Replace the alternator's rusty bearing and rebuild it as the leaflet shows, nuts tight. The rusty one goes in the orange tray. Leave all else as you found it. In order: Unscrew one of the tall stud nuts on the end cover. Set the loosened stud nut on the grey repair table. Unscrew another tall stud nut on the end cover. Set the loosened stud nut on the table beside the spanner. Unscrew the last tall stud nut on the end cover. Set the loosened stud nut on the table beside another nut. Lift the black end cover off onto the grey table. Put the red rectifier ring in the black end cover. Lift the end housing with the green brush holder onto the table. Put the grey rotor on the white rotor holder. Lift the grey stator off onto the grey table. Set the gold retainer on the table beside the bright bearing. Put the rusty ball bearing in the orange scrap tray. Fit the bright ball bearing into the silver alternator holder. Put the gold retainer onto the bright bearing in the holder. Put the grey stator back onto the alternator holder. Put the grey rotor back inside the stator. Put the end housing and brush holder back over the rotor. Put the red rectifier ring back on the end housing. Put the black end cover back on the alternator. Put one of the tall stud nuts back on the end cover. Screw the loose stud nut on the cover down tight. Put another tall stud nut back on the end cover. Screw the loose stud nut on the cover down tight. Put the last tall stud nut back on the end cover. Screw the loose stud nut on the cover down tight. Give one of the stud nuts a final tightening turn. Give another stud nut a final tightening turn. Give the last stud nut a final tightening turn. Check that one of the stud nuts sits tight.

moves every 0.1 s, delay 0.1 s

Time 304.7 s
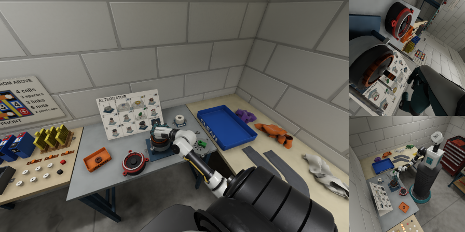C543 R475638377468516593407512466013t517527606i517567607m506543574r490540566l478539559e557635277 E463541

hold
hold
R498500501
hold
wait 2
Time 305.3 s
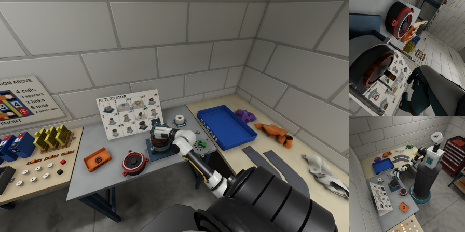C543 R475638378468516593407512466013t517527606i517567607m506543574r490540566l478539559e557635277 E463541

hold
Rt500499503i500503505m500500503
Rt501490512i498513514m499503518
Rt502476518i501528517m498522541
Rt501467513i503530511m499545544
Rt499471504i507523502m500553530
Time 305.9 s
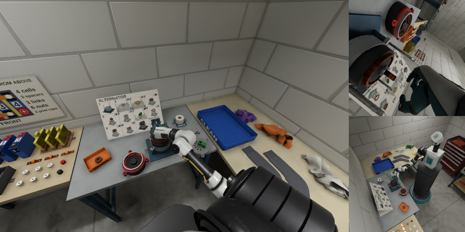C543 R475638378468516593407512466045t519511622i517589625m505553606r490540566l478539559e557635277 E463541

Rt496484499i506510499m502542511
Rt497493499i504505499m502523502
hold
hold
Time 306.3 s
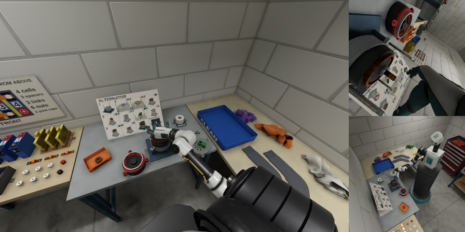C543 R475638378468516593407512466096t516488623i523606624m506605626r490540566l478539559e557635277 E463541

R506497503499496499500t500503501i500497501m500497500
R513496507497492498500t500512501i500488501m500488499
R521496510494489498500m500489500
R524496512492487497500t500513500i500489500m500488500
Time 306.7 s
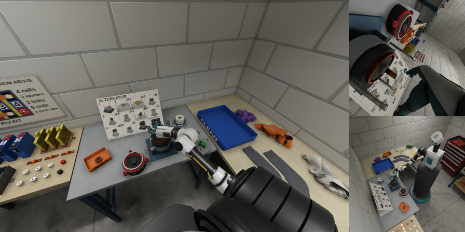C543 R478637380462519591409513459087t516495625i523597626m507598625r490540566l478539559e569628286 E463541

R526495512491486496500t499511500i500489500m500488500
R526494511491486495500t499512500i500488500m500488500
R526494509490487494500t500507500i500496500m500495500
R527494508489487493500t500504500i500496500m500496500
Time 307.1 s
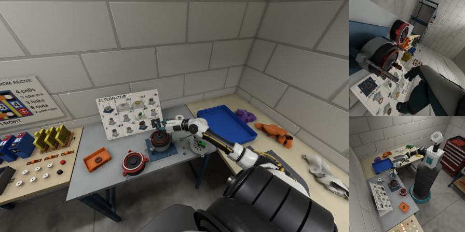C543 R488637384448532579420512442059t515510624i523583626m507584625r490540566l478539559e584605302 E463541

R528494508487486491500t501510499i500495499m500495499r500500499l501500499
R529494507487487490500t500501500i500498500m500498500r500500501l501500500
R530496505487488489500
R530498503487490488500r500500501l500500501
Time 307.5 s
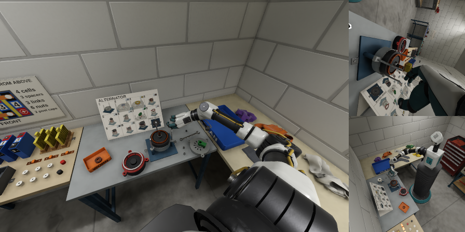C543 R500636387440551562433510427050t515515624i524581625m506580625r490540566l479539559e585595310 E463541

R530499501487491487500
R530500499487493486500
R530502496487494485500
R530504494488496484500
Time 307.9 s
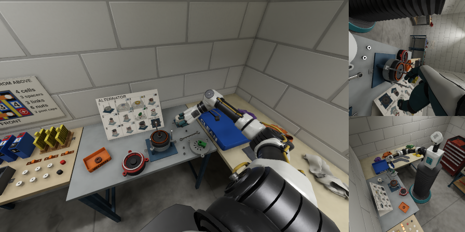C543 R513636387445571544444507417054t515512624i524582626m507581625r490540566l479539560e580595315 E463541

R529506492488498484500
R528508490487500484500
R528510488487502484500
R527513487488504484500
